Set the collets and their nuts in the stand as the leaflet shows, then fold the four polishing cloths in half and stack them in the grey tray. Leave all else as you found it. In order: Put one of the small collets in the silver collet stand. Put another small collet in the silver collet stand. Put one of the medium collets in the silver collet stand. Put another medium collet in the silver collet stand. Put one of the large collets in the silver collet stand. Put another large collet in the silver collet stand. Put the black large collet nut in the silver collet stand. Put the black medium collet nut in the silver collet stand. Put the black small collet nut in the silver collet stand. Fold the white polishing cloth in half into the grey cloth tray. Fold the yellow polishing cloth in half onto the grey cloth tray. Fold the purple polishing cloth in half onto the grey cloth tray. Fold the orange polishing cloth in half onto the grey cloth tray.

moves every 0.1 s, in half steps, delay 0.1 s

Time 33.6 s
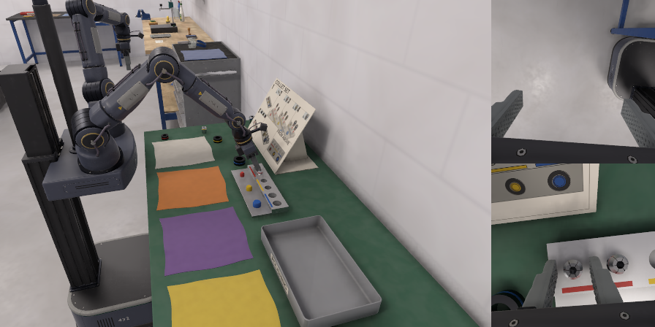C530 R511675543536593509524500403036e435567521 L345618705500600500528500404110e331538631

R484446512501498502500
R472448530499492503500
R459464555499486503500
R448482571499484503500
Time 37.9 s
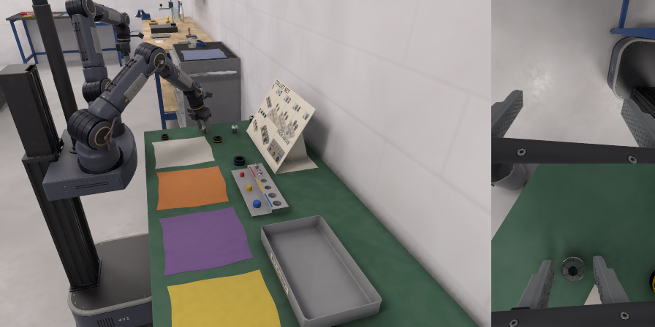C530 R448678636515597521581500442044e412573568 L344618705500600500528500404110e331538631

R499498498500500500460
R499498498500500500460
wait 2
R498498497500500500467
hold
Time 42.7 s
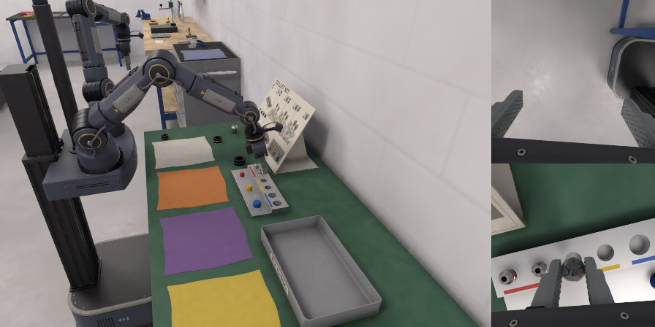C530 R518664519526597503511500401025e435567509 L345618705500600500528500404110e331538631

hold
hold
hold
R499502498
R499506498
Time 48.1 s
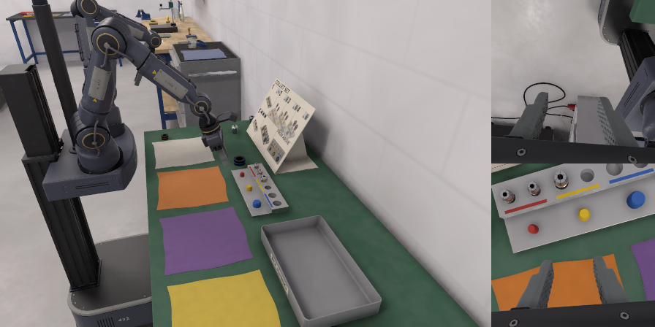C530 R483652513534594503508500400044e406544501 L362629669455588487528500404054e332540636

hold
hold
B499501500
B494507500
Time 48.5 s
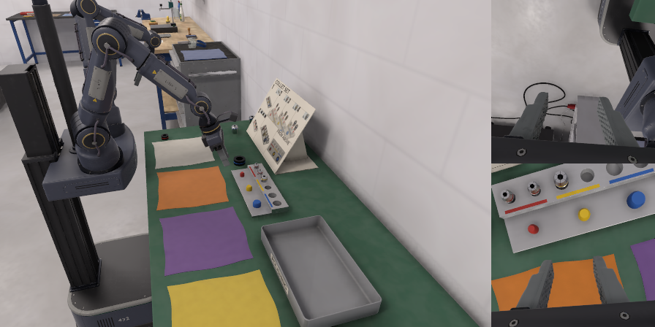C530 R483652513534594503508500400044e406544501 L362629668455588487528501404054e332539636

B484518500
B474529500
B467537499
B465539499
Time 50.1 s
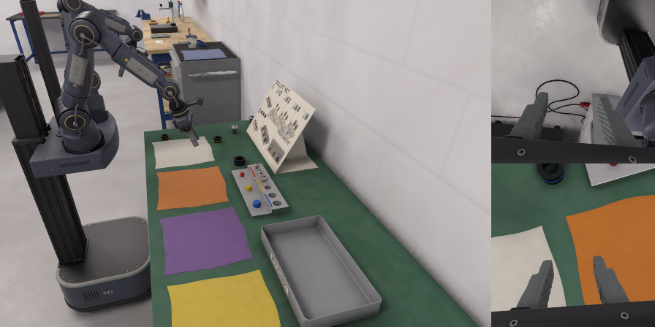C530 R449652557534594503508501400044e372544545 L328629712455588487528500404054e299539680

B500568501
B499570501
B499571502
B499571501
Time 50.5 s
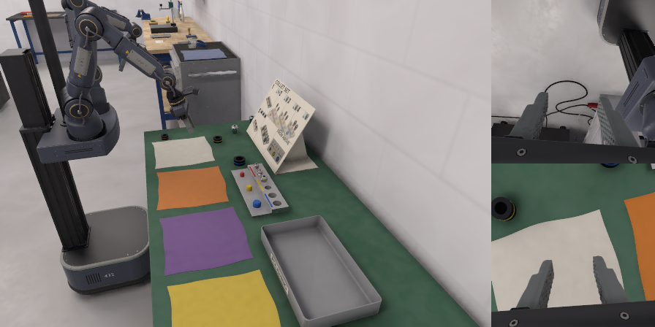C530 R441652586534594503509500400044e364544573 L320629741455588487529500404054e290539708

B500570501
B500566501
B500561501
B499554501
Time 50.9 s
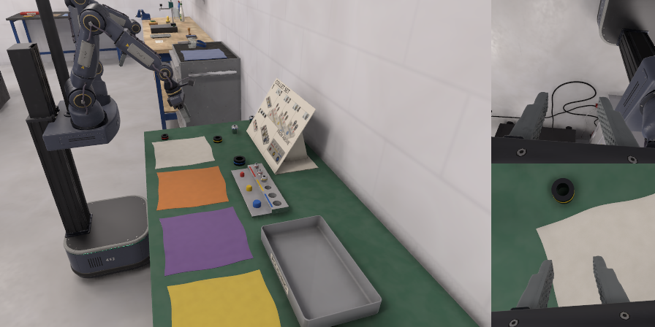C530 R433652614534594503509500400044e356544600 L311629768455588486529500404054e282539735

B499549501
B500541501
B500532500
B500523500
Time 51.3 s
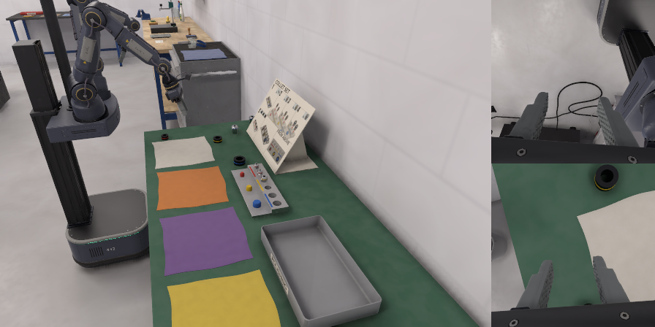C530 R428652631534594503509500400044e351544617 L306629785455588486529500404054e276539752

B500513500
B502505500
B510503500
B523505500
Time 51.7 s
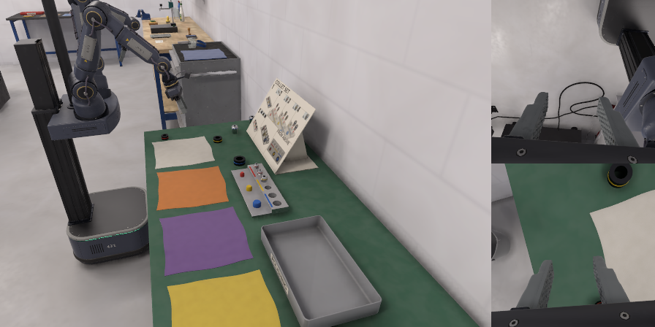C530 R427652634534594503509500400044e351544621 L305629788455588486529500404054e276539755

B536509500
B547512500
B554514500
B560514500
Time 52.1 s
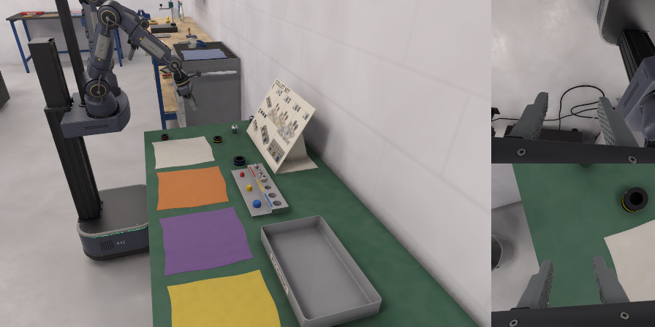C530 R445652644534594503509500400044e368544631 L323629798455588486529500404054e293539766

B562515500
B562515499
B559515499
B554514500
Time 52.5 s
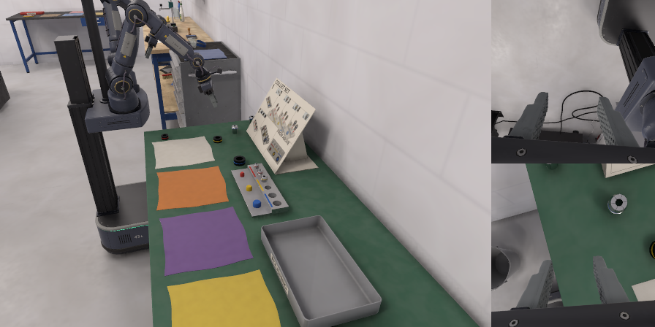C530 R465652656534594503509500400044e385544641 L343629810455588486529500404054e311540776

B544511500
B533508500
B522505500
hold
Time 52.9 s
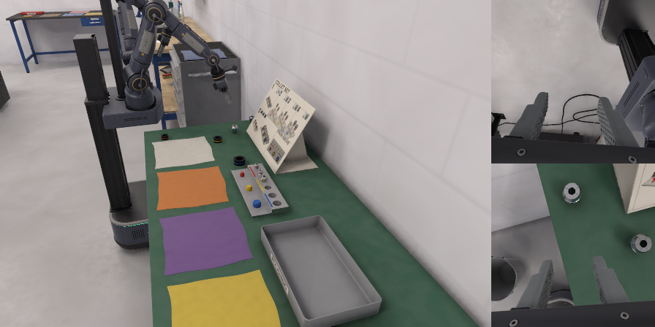C530 R480652665534594503509500400044e402544651 L359629819455588486529500404054e328539786

hold
hold
hold
hold
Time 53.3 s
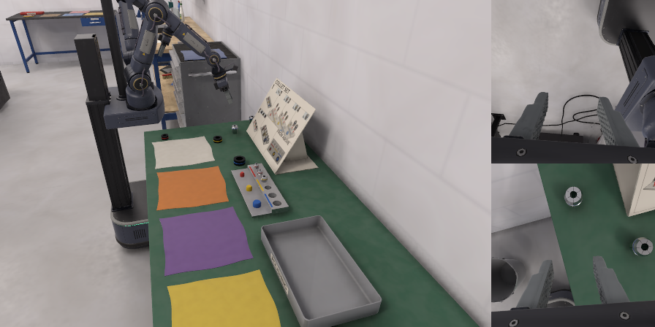C530 R481652665534594503509500400044e404544652 L359629819455588486529500404054e330539787

hold
hold
R502500499
R518502503
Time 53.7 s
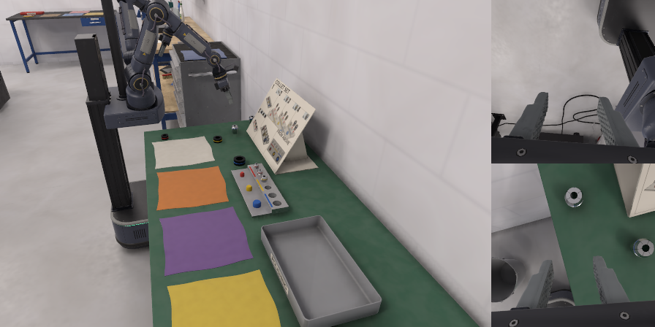C530 R481652665534594503509500400044e405544653 L359629819455588486529500404054e330539787

R542508506501500497500
R569512511501500494500
R589516512500502493500
R597518514499502491500
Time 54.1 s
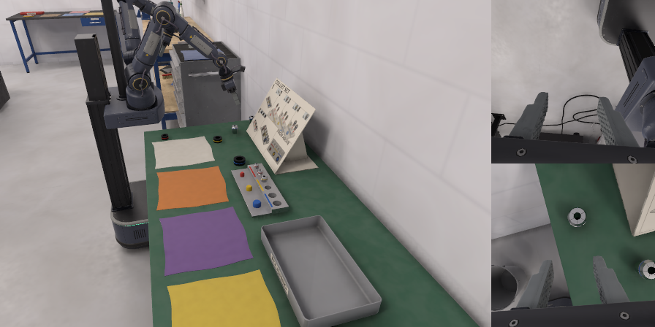C530 R495655668537593503508500400044e414549656 L359629819455588486529500404054e330540787

R598518516501500490500
R598516516502500492500
R597516514500502493500
R597520514500502493500
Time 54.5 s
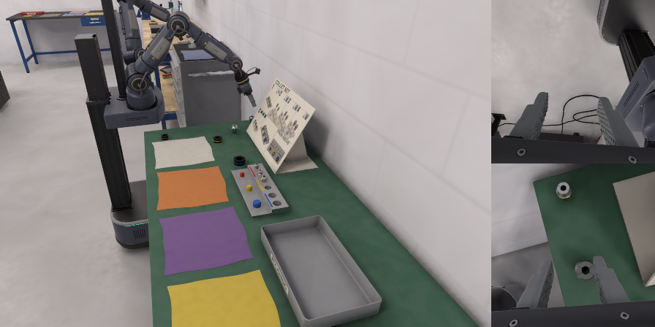C530 R516659671541591503508500400044e428561660 L359629819455588486529500404054e330539787

R593524512500500493500
R585524510
R574522507500500496500
R555518505
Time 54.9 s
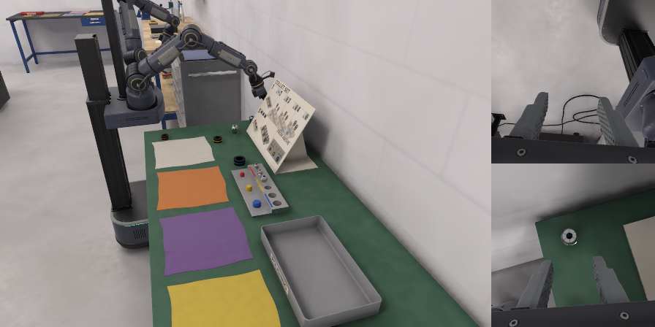C530 R535664674544590503508500400044e439575664 L359629819455588486529500404054e330539787

R537512502501500497500
R518504503
hold
hold
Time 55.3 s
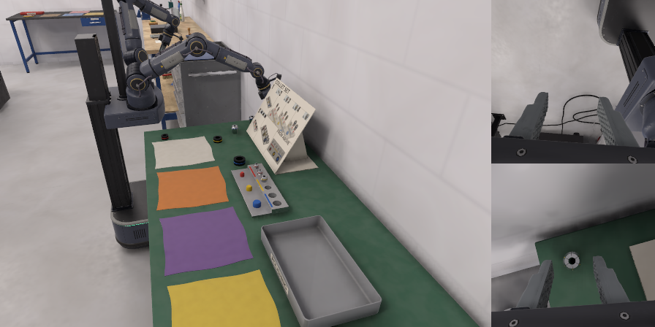C530 R540666674545589503508500400044e442581664 L359629819455588486529500404054e330539787

hold
R499498498
R499500498
R500506500
R502516499
R504528500
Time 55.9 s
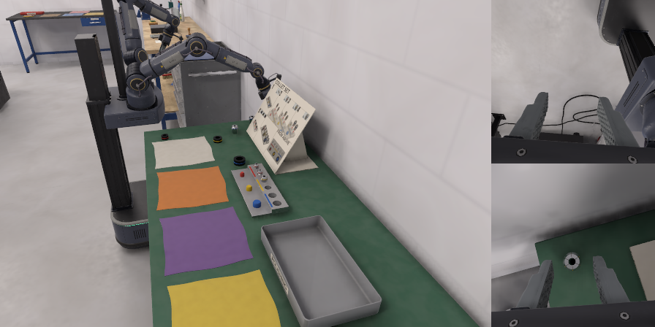C530 R540667674545589503508500400044e443581664 L359629819455588486529500404054e330539787

R506536501
R506538501
R504532502
R503522501501500497500
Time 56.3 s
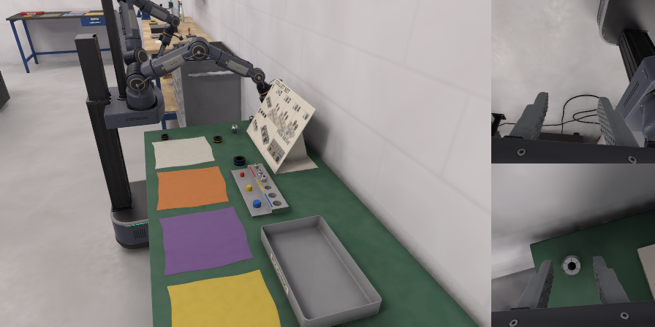C530 R542675674545589503508500400044e445588665 L359629819455588486529500404054e330539787

R503516501
hold
hold
R497498499
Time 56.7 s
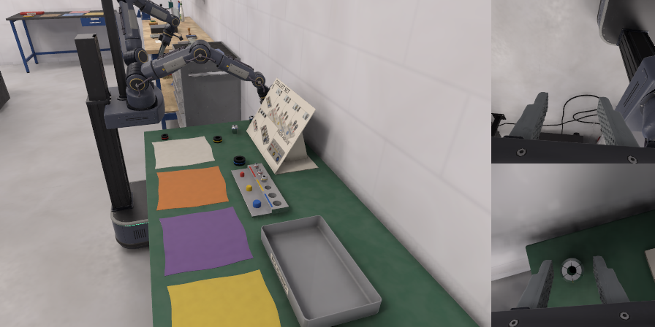C530 R542678675546589504508500400044e446589665 L359629819455588486529500404054e330539787

hold
R497498499500500500460
R497498499500500500460
R497498499500500500460
hold
R499498498500500500467
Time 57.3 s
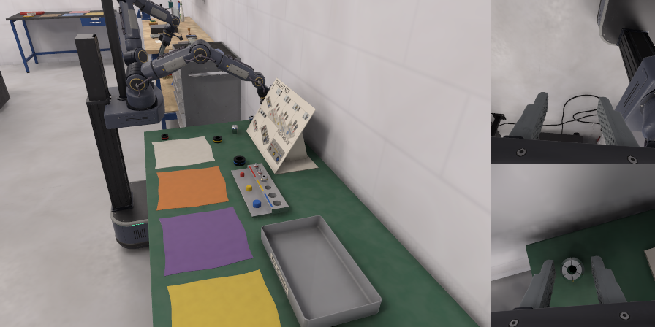C530 R542678675546589503508500400033e446589665 L359629819455588486529500404054e330539787

hold
hold
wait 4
R494480499
R489460498
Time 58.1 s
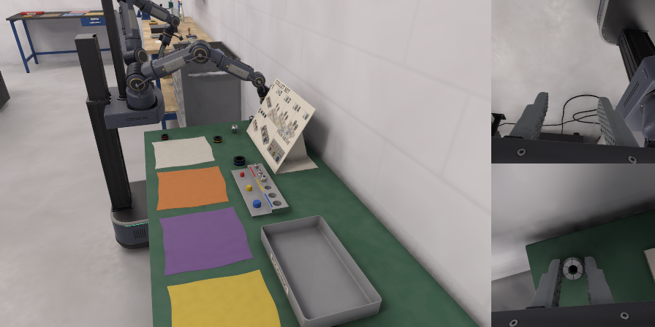C530 R542678675546589503508500400025e446589665 L359629819455588486529500404054e330539787

R480436499
R469428496
R454434491
R439454487499502503500
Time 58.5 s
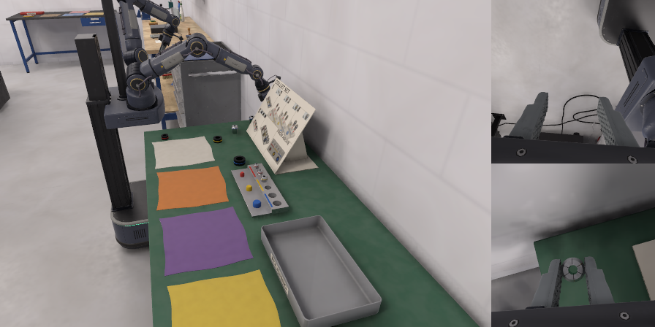C530 R538665674546589504508500400025e439576663 L359629819455588486529500404054e330539787

R424470485
R414482481
R410488479500502500500
R408490478
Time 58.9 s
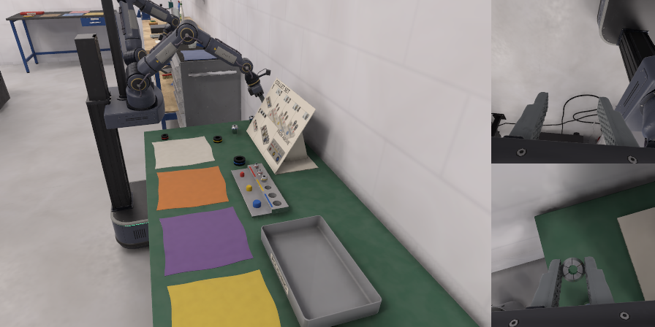C530 R524660671545589503507500400025e432565661 L359629819455588486529500404054e330539787

R409488480500504500500
R409488480
R412488481
R413490480499502503500
